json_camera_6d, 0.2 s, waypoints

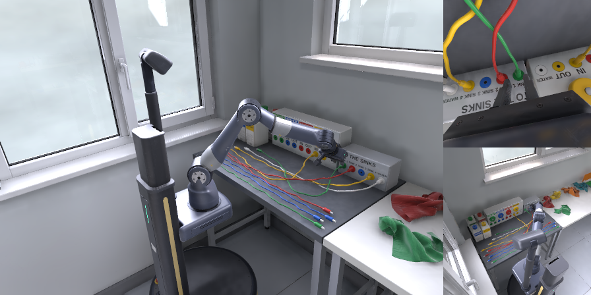R 551 67 1482, 53 45 72, -68 -27 68, 28. Base. Camera 812, -6 -90 -42
{"arm": {"position": [0.551, 0.067, 1.482], "rotation": [-0.502, 0.849, -0.165, -0.683, -0.273, 0.677], "gripper": 0.028}, "base": [0.000, 0.000, 0.000]}

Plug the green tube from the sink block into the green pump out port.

{"arm": {"position": [0.506, 0.053, 1.524], "rotation": [-0.391, 0.884, -0.258, -0.815, -0.202, 0.544], "gripper": 0.028}, "base": [0.000, 0.000, 0.000]}
